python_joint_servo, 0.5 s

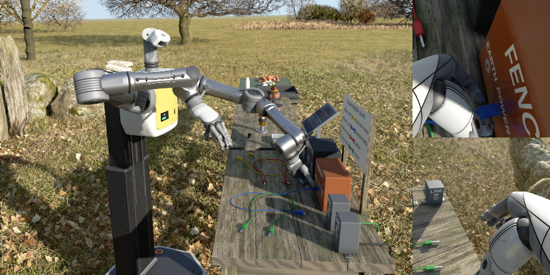R joints 76 101 -61 129 -106 72 -89, 502 -343 375, 14 21 -97, 84 -54 0, 104, tips 9 -10 133, 25 112 135, 7 113 135, -11 113 131. L joints 76 21 -89 48 -118 64 2, 801 75 63, 68 -28 -67, 24 -78 57, 17, tips 15 -28 134, 16 -74 135, 7 -47 79, -11 -43 71. Torso joints 786. Base. Camera 974 -1635 812, -36 89 -29, 93 37 -2
right.servo_j([1.324, 1.761, -1.067, 2.256, -1.851, 1.265, -1.557])
right.gripper.move(0.104)
right.move_thumb(0.009, -0.010, 0.133)
right.move_index(0.025, 0.112, 0.135)
right.move_middle(0.007, 0.113, 0.135)
right.move_ring(-0.011, 0.113, 0.131)
left.servo_j([1.333, 0.371, -1.549, 0.841, -2.054, 1.110, 0.029])
left.gripper.move(0.017)
left.move_thumb(0.015, -0.028, 0.134)
left.move_index(0.016, -0.074, 0.135)
left.move_middle(0.007, -0.047, 0.079)
left.move_ring(-0.011, -0.043, 0.071)
torso.move(0.786)
base.move(0.000, 0.000, 0.000)

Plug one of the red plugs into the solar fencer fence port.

right.servo_j([1.325, 1.761, -1.067, 2.257, -1.851, 1.266, -1.556])
left.servo_j([1.375, 0.510, -1.577, 1.121, -2.066, 1.181, 0.137])
left.move_thumb(0.015, -0.027, 0.134)
left.move_index(0.016, -0.075, 0.135)
left.move_middle(0.007, -0.047, 0.080)
